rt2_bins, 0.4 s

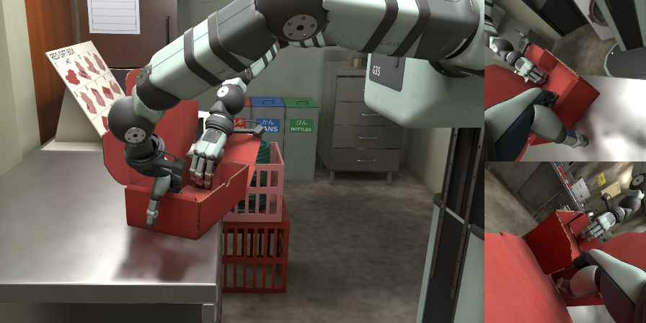R 441 -159 869, 18 3 -98, 41 90 11, 0, tips 12 35 103, 17 45 105, 3 43 104, -10 41 101. L 530 53 896, 12 2 -99, 48 87 8, 67, tips 13 -3 106, 17 -83 106, 3 -83 105, -10 -93 101. Base. Camera 499 829 1244, -13 -94 -31, -99 13 2

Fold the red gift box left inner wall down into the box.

0 128 128 128 128 128 128 255 128 128 128 128 128 128 128 128 128 128 128 128 130 131 126 125 130 126 51 128 128 128 128 128 128 128 128 128 128 128 128 128 128 128
